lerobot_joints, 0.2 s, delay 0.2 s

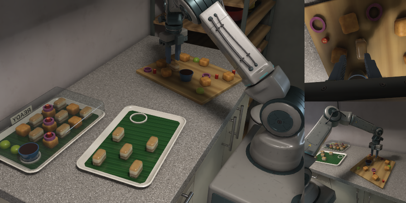R joints -3 46 -49 83 36 67 -33, 579 -263 76, 0 -1 -100, -31 -95 1, 36. Torso joints 519. Camera -81 850 682, 48 -70 -53, -83 -57 0
{"j1.pos": -2.9, "j2.pos": 46.0, "j3.pos": -49.0, "j4.pos": 82.9, "j5.pos": 35.6, "j6.pos": 67.2, "j7.pos": -33.1, "grip.pos": 33, "t1.pos": 518.9}

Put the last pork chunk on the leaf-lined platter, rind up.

{"j1.pos": 0.3, "j2.pos": 47.8, "j3.pos": -48.1, "j4.pos": 79.5, "j5.pos": 35.6, "j6.pos": 68.4, "j7.pos": -34.3, "grip.pos": 33, "t1.pos": 518.9}
